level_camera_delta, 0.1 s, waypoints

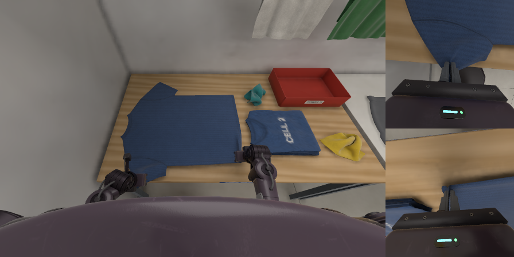R 245 730 279, 0 96 29, -100 0 0, 3. L -244 719 175, 0 96 29, 100 0 0, 4. Base. Head 0 58. Camera 766, 0 85 53, 100 0 0

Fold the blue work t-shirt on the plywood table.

R508497456494500500497 L507492457495500500499 B500500500 E497499
